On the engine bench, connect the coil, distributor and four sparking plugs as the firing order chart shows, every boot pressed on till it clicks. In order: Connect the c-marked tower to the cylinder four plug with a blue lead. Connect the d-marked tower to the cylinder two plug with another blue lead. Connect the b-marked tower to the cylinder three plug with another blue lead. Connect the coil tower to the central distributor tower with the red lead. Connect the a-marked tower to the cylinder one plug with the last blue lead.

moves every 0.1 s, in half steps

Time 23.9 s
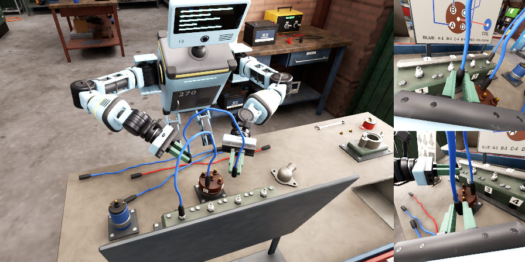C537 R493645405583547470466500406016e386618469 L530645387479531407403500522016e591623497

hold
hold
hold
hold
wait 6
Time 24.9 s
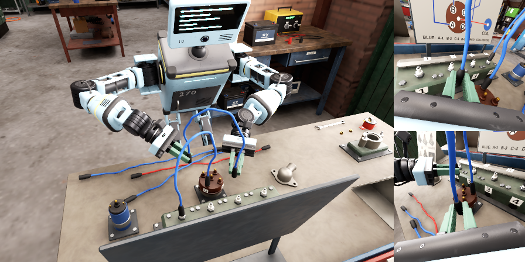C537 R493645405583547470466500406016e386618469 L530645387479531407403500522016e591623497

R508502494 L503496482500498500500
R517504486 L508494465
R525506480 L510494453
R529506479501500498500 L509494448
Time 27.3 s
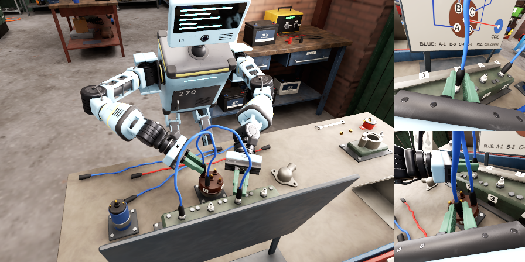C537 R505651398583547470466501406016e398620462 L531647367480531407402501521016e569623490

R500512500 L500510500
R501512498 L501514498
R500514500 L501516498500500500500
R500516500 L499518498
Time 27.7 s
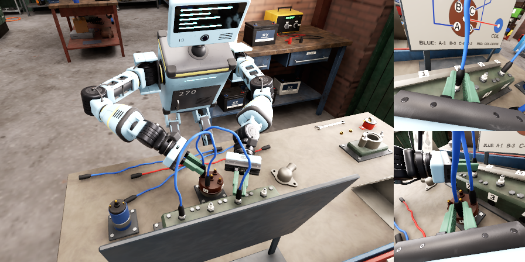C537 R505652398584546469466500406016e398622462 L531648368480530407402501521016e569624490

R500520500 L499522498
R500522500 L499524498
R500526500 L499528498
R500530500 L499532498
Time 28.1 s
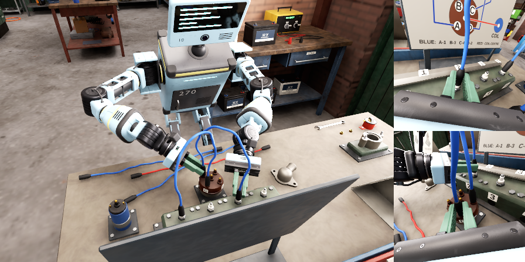C537 R505653398584544469465500406016e398623462 L531650368480529406402501521016e569625490

R500534500 L499534498
R500534500 L499534498
R500536500 L499540498
R500540500 L499544498
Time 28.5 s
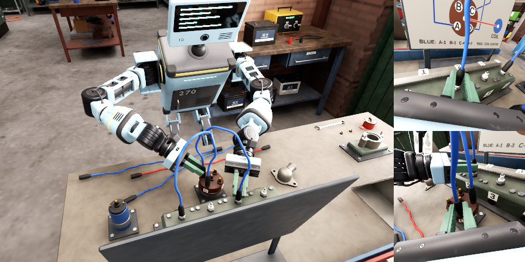C537 R505654398584543468465499406016e398624462 L531650368480527406402501521016e569627490

R500506494502500501500 L500506494504500499500
L499508496
hold
R500506494
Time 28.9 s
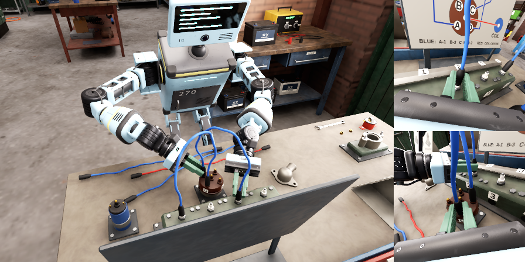C537 R505654398584544469466500406016e398624462 L531650368480529406402500521016e570626490

hold
hold
R500502494 L499506498504500499500
R500500494 L499502498
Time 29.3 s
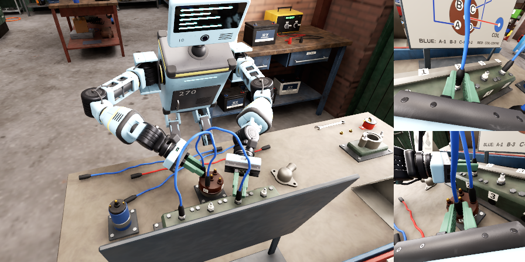C537 R505654398584544469466500406016e398624462 L531650368480530407402500521016e570626490

hold
hold
hold
hold
R501502498500500500500
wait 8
R501500498500500500510 L499502498500500500510
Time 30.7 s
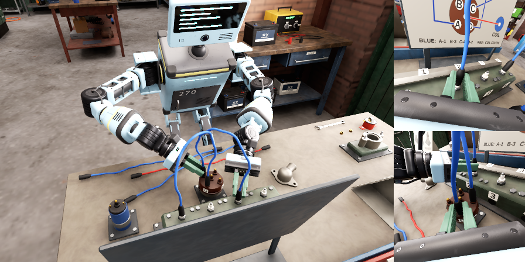C537 R505654398584544470466500406016e398624462 L531650368480531407402500521017e569625490

R501500498500500500508
R500500500
hold
hold
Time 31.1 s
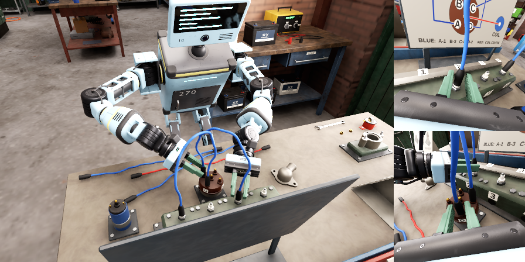C537 R505654398584544470466500406024e398624462 L531650367480531407402500521026e569625490

hold
R491498502 L502498509
R475490505498502499500 L507492527
R459482513 L512482543
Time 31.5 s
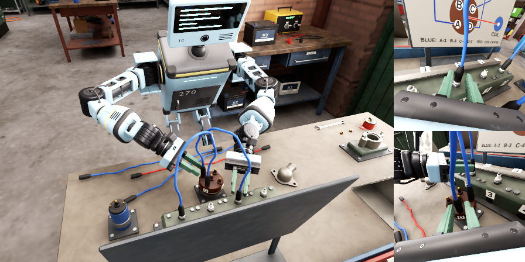C537 R502652398584544468465499406024e396623463 L532649371480531407402500521026e574625491

R446476521 L514474558
R434480518498498508500 L514478573506502493500e577464527
R427492507493494525500 L515490588520506477500
R428504495488488540500 L518510599534510462500
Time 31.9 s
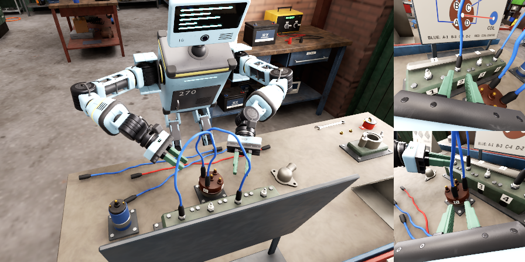C537 R487649401579553469468491406024e386621469 L535645388482541411403509524026e590617497

R432518484486484552500 L521528604545514453500
R433526478486480561500 L521536604551518446500
R435528474487478565500e532460484 L520536606556522446500
R433526472488476567500 L521534611560524447500
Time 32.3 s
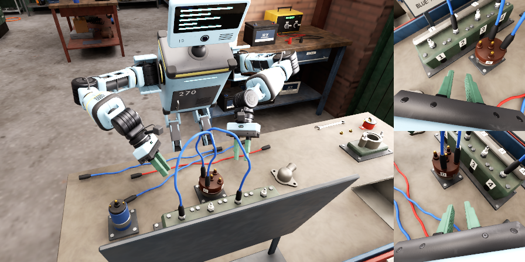C537 R472655396553580472492471404024e389614468 L540652412494576435416531545026e594600503

R431520471487472571500 L523528613563526450500
R429514473489470572500 L523520611564526452500
R426510474493472573500 L524514614564524452500
R424506473494472575500 L524510616566522455500
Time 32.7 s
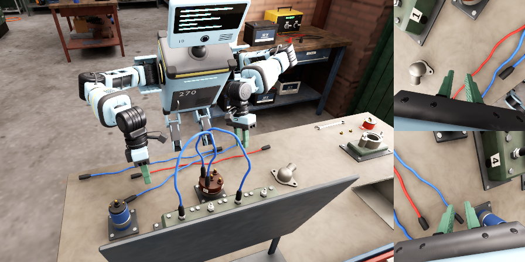C537 R456657390510596472530470409024e398607464 L545656436517596476439529573026e590593504

R424504473496470576500e553468484 L526508616567520457500
R428510474497470572500e548476485 L526514610564518461500
R436524477502474563500e542492485 L523526597558516467500
R449538483504482551500 L519538577547512474500
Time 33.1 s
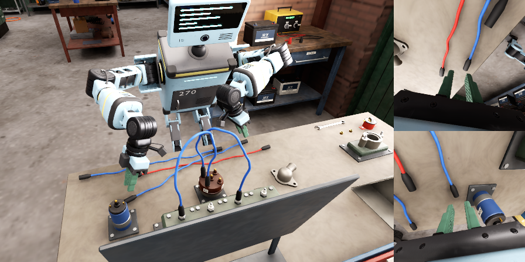C537 R441661384469590470557492419024e408603461 L550660459541590513455507589026e583592502

R472542490501490532500 L510540545529506486500
R489536495502494515500 L503536520514502494500
R496516499501498504500 L500518506
hold
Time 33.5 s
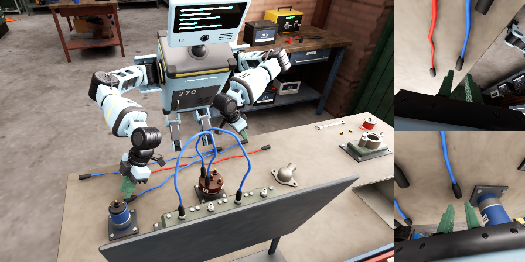C537 R438666383460587469561500421024e411605459 L551666463546586521457501590026e581596499

R502500501
hold
hold
R507510504499500502503 L504512499502500499500
R514520508 L509522498503498497500
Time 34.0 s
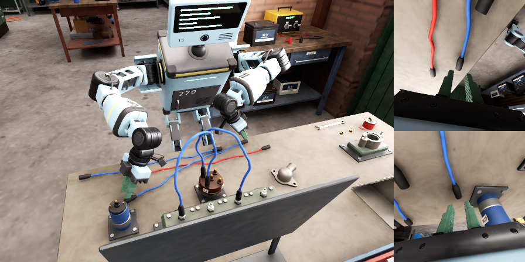C537 R439667384460586469561499421025e411606459 L551667463546586522457500590026e581596499

R511530505499498502500 L509532498
R506536502499500502500 L502538499
R502536501 L500534500
R500528500 L500528500
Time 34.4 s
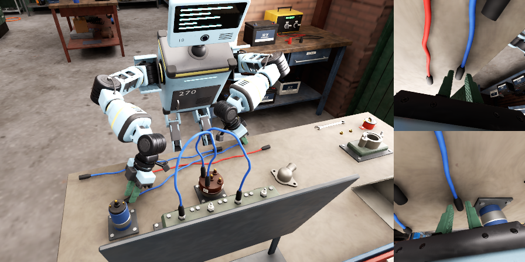C537 R440675385459586469561500421027e413609458 L552674462547585523456500590026e581601497

R498514499 L499514502
L499504502
hold
hold
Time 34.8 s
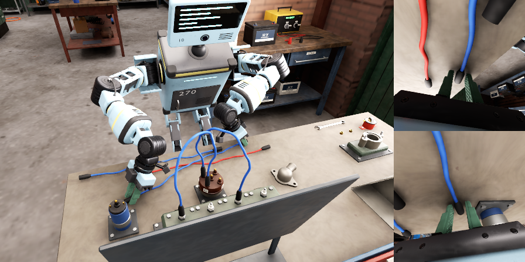C537 R440676384459586468561500421027e413609458 L552676463547586523456500590025e581601497

R499504502500500500474 L500504500502500501475
hold
hold
R501504496
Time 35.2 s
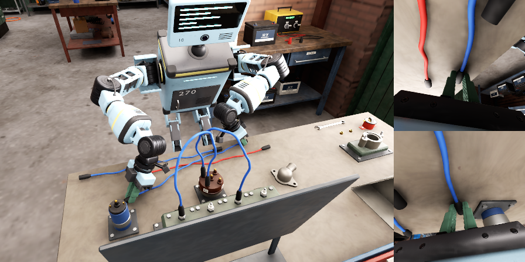C537 R440676385459586469561500421016e412609458 L552676463546585523456500590016e581602497

hold
hold
R500496500504500493500 L499496502496496505500
R501482502511500483500 L497484503490492518500e532476520
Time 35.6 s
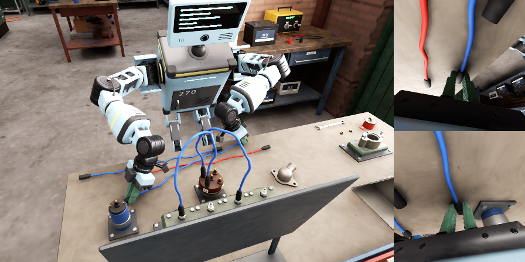C537 R440676385462588471561500421016e412609458 L552675463543587522454500589016e582601497

R503462509521502471500 L492468506485488531500e559472534
R507450519531504459500 L485456508477486543500e582476547
R511450526538504451500 L479454506473486555500e595486558
R516456532541502446500 L474458503472490560500
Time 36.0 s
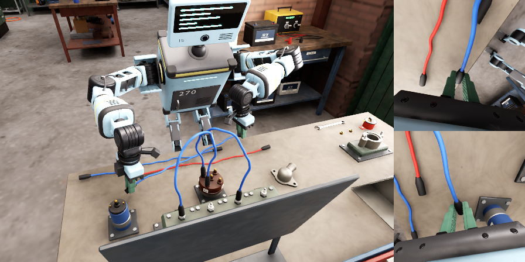C537 R442665389492600495559501419016e408609459 L548666464509599508446498584016e598596507

R526464533541504441500 L466466496469494562500
R536470532539508439500 L461472484465498563500
R556472521533520439500 L459472463461496559500
R578470498525540443500 L461470434463490554500
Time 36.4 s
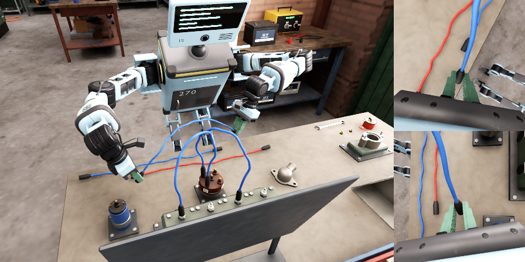C537 R452658395538591518548498412016e408614458 L540660458465592480444496583016e616603519

R593468476519554449500 L465470408468484543500e511532499
R601466457515564456500 L470470391473480534500e489522480
R600460453510570461500 L471466387475478528500e479514473
R597452456504572466500e462494514 L475462388474476526500e472508469
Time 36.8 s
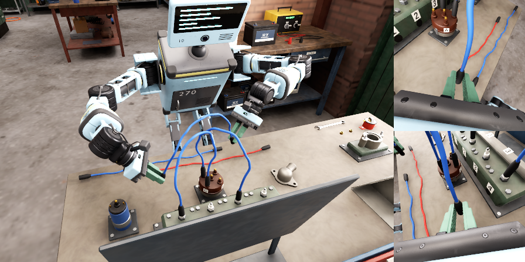C537 R474651386569572499500499400016e408618458 L533652435449574457433497574016e615609516

R587444461497572468500e459480517 L476456391472474523500
R577442467492570471500 L475456396473474521500
R569452471489562474500 L472468404474476517500
R570474467488548476500 L469490409479480515500
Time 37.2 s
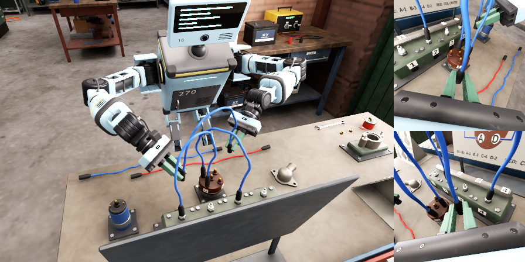C537 R491639379574555461453499412016e402612461 L528644413449556434421500561016e607609509

R564498467491534481500 L467510421484486510500
R550516473493518488500 L472522441490492505500
R530518484 L481522465
R512512493498502499500 L490512484
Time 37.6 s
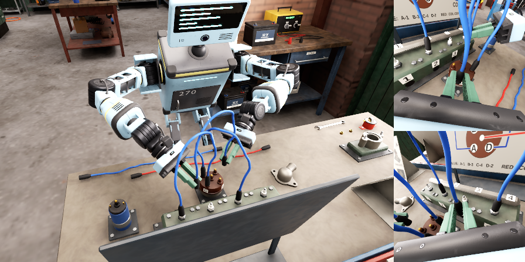C537 R500642374573548450443501418016e408612459 L523648402451550429418500557016e598613502

L497504497500500500500
hold
hold
hold
R500500500
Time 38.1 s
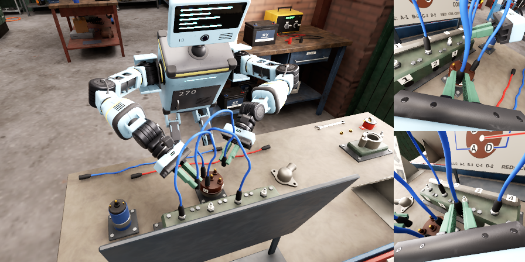C537 R500642374572548450443500418016e408612459 L523648402450550429418500557016e598614501

hold
R510502488 L498498487
R521504473 L497498468
R528508462 L493498454498500499500
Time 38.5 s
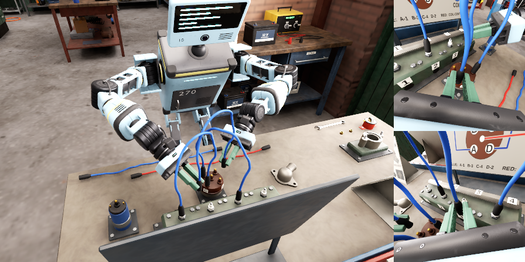C537 R502643371572548450443500418016e412613457 L522647399450550429418500557016e595615500

R533508458 L488500450
R534508464 L484502456
R530510476 L483506466
R519508485 L487506480
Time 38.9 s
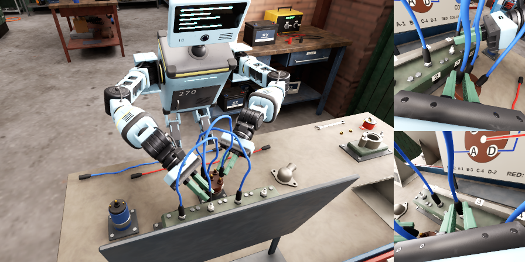C537 R510645364572548450443500418016e424618454 L519648390450549429418500557016e586620495

hold
L501500498
hold
hold
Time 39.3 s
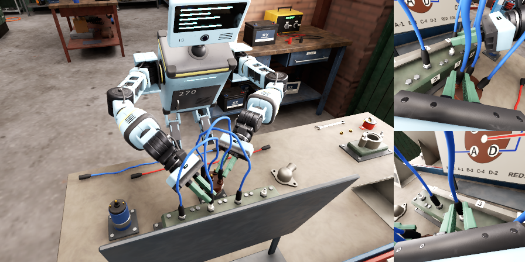C537 R510645363572548450443500418016e426618454 L518649388450549429418500557016e584620494

hold
hold
R502502501 L498502501
R502506499 L498506501
R501510498 L498508501
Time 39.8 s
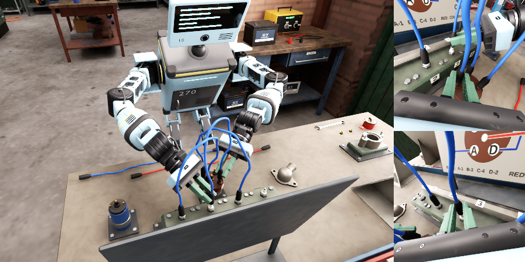C537 R511646363572548450443500418016e426619453 L518649389450549428418500557016e584620494

R500512500 L500510500
R500510500 L500512500
R500510500 L500512500
R500510500 L500512500
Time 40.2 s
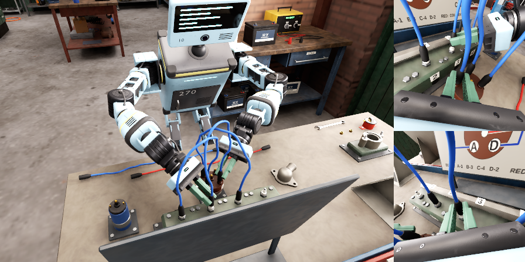C537 R511648363572547450443500418016e426620453 L518651389450549428418500557016e584621494

R500512500 L498514499
R501516498 L498516499
R501518498 L498520499
R502522499 L498522499
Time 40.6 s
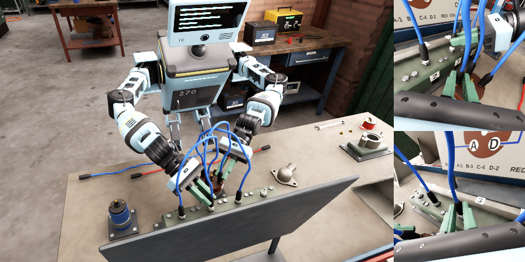C537 R511649363573546449443500418016e426621453 L518652389450548428418501557016e585622494

R502524499 L498526499
R501528498 L498530499
R501532498 L498534499
R501536498 L498534499
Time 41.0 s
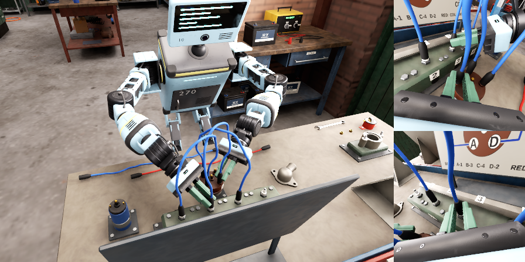C537 R511650363573545449443500418016e425622453 L518654389450547427418501557016e585623494

R502532499 L498536499
R502538499 L498540499
R502542499505498504500 L498546499
R501506496503498503500 L500506494502500501500
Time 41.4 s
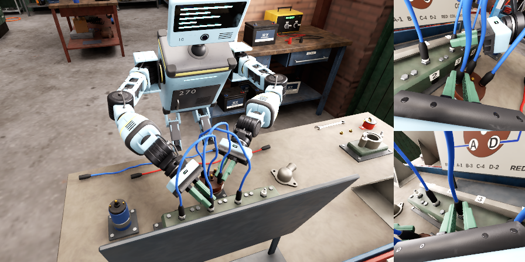C537 R511650363573544448443500418016e425623453 L518654389450545426418501557016e585624494

hold
hold
hold
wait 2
R501504498504500501500 L500502494
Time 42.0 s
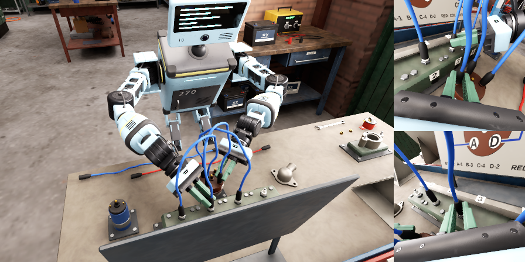C537 R511650363573546449443500418016e425622453 L518654389450546427418500557016e585624494

R501502498 L500500494
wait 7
L501502498500500500500
hold
hold
hold
L500500500
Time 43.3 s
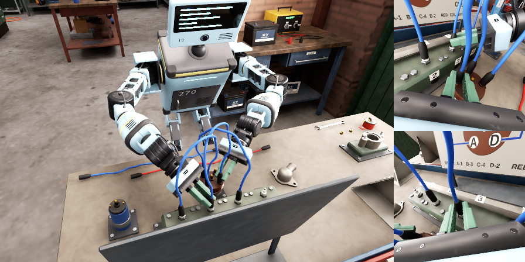C537 R511650363573547450443501418016e426622453 L518654389450547427418500557016e585623494

hold
hold
hold
R501504498500500500511 L500500500500500500510
L500500500500500500508
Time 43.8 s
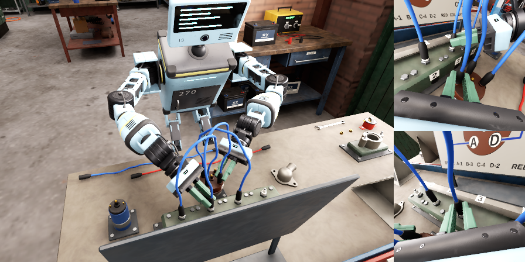C537 R511650363573547450443501418016e426622453 L518654389450547427418500557022e585623494

hold
R502500499
hold
hold
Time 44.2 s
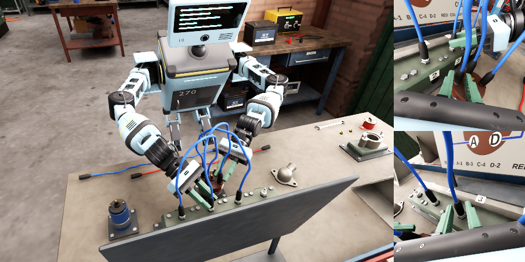C537 R511651362573547450443501418027e426622453 L518654389450547427418500557024e585623494

R495498503 L504500501
R482492511 L511494512498500499500
R469486520 L521486527
R457478531 L529478542
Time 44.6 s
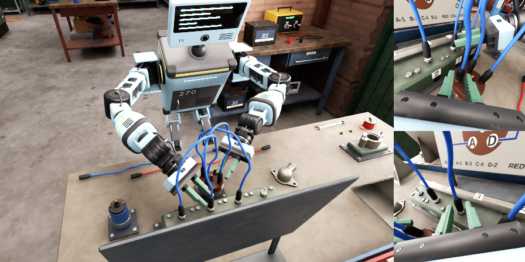C537 R507649365573547450443501418027e421620454 L521652391450546427418501557024e590621496

R449478539499498504500 L536480555503500497500
R436484546497496518500 L547488566511502484500
R428498552495490536500 L557502573520504468500
R425514555497484553500 L564518580531508453500
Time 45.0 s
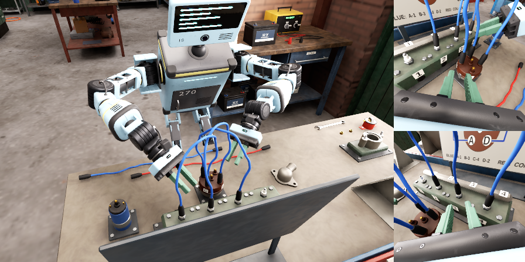C537 R494646375567556451447491416027e405612460 L531649405456557431419507558024e602613504

R423528556499480566500 L570530581540512443500
R421532556499474573500e487448521 L570534579545514440500e493446510
R419530555503472574500 L569532577547514441500
R418526557507472573500e499472510 L567522576546516443500
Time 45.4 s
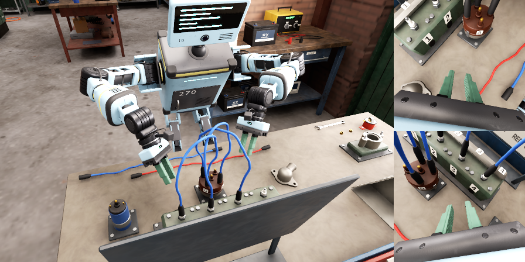C537 R476652387538583460473468409027e401601465 L546656423482589457431519569024e602602507

R416522556509472574500e498486506 L568514574548516445500
R414516556511470574500e501492502 L568508572547516447500
R413512555516472572500e504496499 L567502570546516451500
R412514557518474572500e504498499 L565502569547514454500
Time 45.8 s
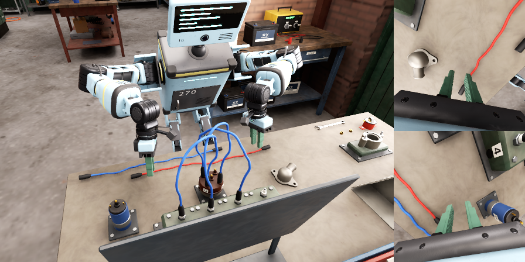C537 R457656399496595471511471405027e400600466 L561658439516598490447517583024e597595507

R414518556521474569500e507496498 L562504564547514455500
R422530550522478561500e504512493 L556520558542512463500
R439540538519482547500e503522490 L545530545534510470500
R464544523514490531500 L527538527522506482500
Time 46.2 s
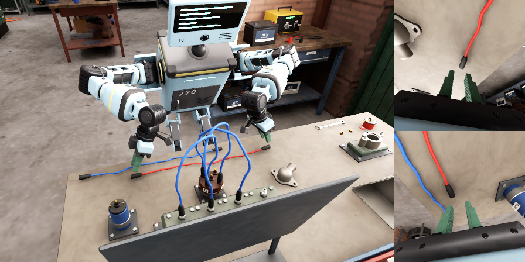C537 R440662409459589479535494406027e400602465 L573661451542589516458504591024e593595504

R484536512508496515500 L511534514511504491500
R494520505503498505500 L503520505
hold
hold
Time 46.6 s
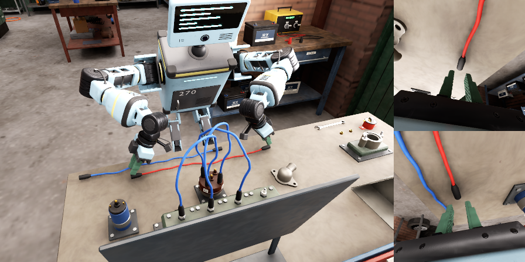C537 R438667411454587481537500407027e401603464 L575666453546587519460501591024e592597503

hold
hold
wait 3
R507518504499500502500 L502520501501498498503
R512536508 L504540501502498499500
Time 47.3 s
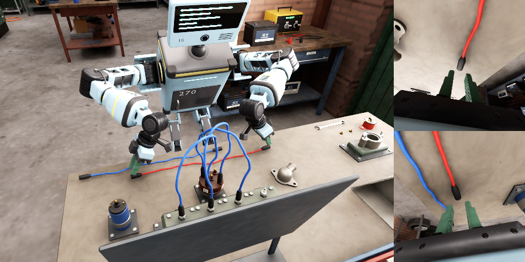C537 R438668411453586481537500407027e401604463 L575667453546586520459501591027e592598503

R508544507501500502500 L504548501502498501500
R503540503 L502542501
R500526500 L499526502
L500508500
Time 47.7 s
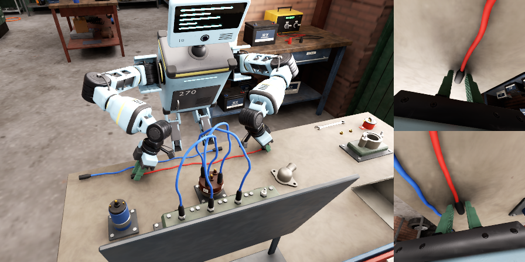C537 R440676412452586482537501407026e403607462 L575676453546586521458500591026e592603501

hold
hold
R500502500500500500474 L500502500500500500474
hold
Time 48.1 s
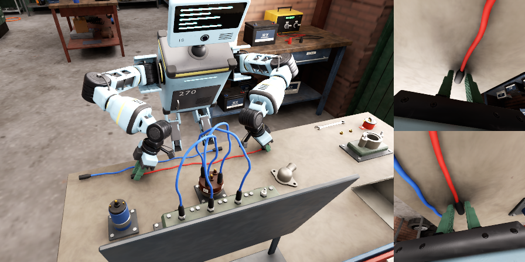C537 R440676412452586481537500407018e403607462 L575676454546586521458500591019e592603501

hold
hold
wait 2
R500494500502502492500 L499494498496504505500
R499478502506506481500 L497482495492508519500
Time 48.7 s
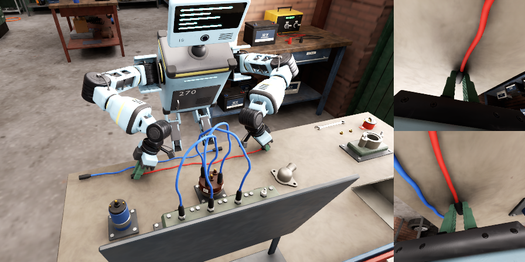C537 R440676412454587482537500407016e402607462 L575675453545587520459500591016e593603501

R499462502513508464500 L490466493486512533500
R501450504519508449500 L478456491480514546500
R498448501522508440500e445504532 L460454486475512555500e566492551
R494454500523506436500e449512531 L441460480473508563500e560508543
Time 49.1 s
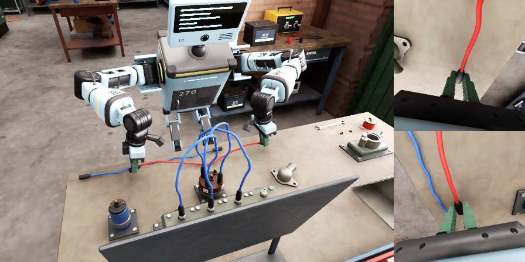C537 R440666413486599497531501405016e391608468 L570667451516599503468502595016e606600511

R493466496523504436500e457522527 L423466473475504563500e547522531
R494474492521504437500 L406472466475496563500e531532515
R500478487517508444500 L396476456479488556500e509532497
R509480484513514458500 L393476447484482547500e486528477
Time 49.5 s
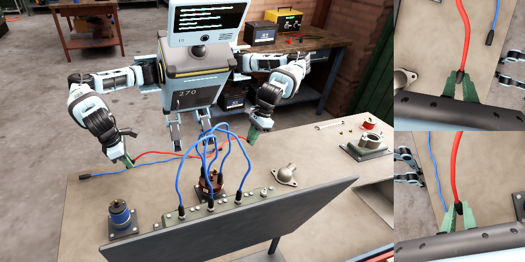C537 R439659411532594512527503404016e384613472 L551660444471594484463505593016e612605514

R521480479509518469500 L395476438489478536500e463518462
R528482475508522479500 L397476432493476529500e449510455
R528480471506526485500 L400474430494472525500e438500455
R523476465503532484500 L401474427493468523500
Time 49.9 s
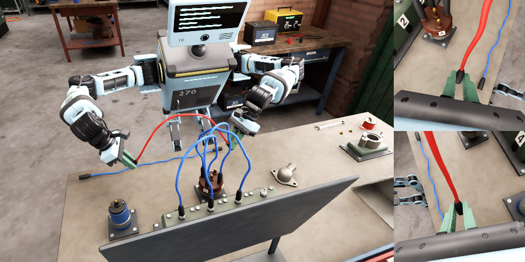C537 R444655406550586510512505401016e385614471 L529654429454584471446500584016e602607505

R504464453497542480500 L414470433489464524500
R473444436489556474500 L432460440480458525500
R450434429484558468500 L463460456475456522500
R436436433481552467500 L490466478473464519500
